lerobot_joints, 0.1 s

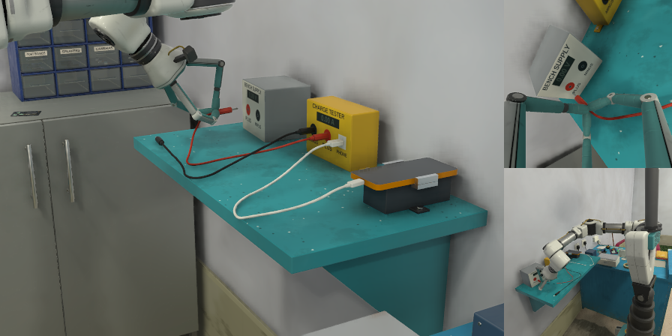R joints 99 -16 -97 83 -131 86 96, 549 305 33, 70 9 -71, -70 -9 -71, 0, tips 0 -5 163, 7 2 168, -7 2 168. Torso joints 273. Camera 190 -1012 375, 29 91 -31, 95 -31 -1
{"j1.pos": 99.4, "j2.pos": -16.5, "j3.pos": -96.7, "j4.pos": 83.0, "j5.pos": -131.0, "j6.pos": 86.2, "j7.pos": 96.2, "grip.pos": 0, "thumb_x.pos": 0.0, "thumb_y.pos": -4.7, "thumb_z.pos": 163.3, "index_x.pos": 7.1, "index_y.pos": 1.7, "index_z.pos": 167.8, "middle_x.pos": -7.2, "middle_y.pos": 1.7, "middle_z.pos": 167.7, "t1.pos": 272.7}

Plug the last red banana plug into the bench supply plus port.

{"j1.pos": 99.0, "j2.pos": -17.0, "j3.pos": -96.8, "j4.pos": 81.1, "j5.pos": -131.6, "j6.pos": 85.6, "j7.pos": 96.0, "grip.pos": 0, "thumb_x.pos": 0.0, "thumb_y.pos": -3.0, "thumb_z.pos": 162.7, "index_x.pos": -4.0, "index_y.pos": -2.2, "index_z.pos": 161.2, "middle_x.pos": 3.4, "middle_y.pos": -2.0, "middle_z.pos": 161.7, "t1.pos": 272.7}
